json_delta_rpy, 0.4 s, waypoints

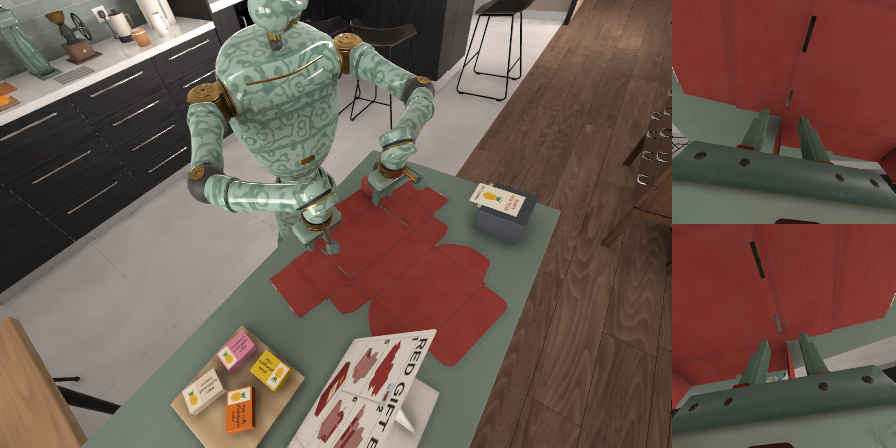R 576 -175 43, -26 -2 -97, 12 -99 -1, 40. L 545 60 44, -25 -3 -97, 12 -99 0, 40. Base. Camera 1055 -320 674, -60 26 -76, 52 85 -12

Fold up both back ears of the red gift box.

{"right": {"position": {"x": 4.9, "y": -0.9, "z": 4.8}, "rotation": {"roll": 0.1, "pitch": -1.6, "yaw": -0.3}, "grip": 0.39}, "left": {"position": {"x": 4.5, "y": 1.7, "z": 4.1}, "rotation": {"roll": 0.4, "pitch": -1.5, "yaw": -0.1}, "grip": 0.39}}
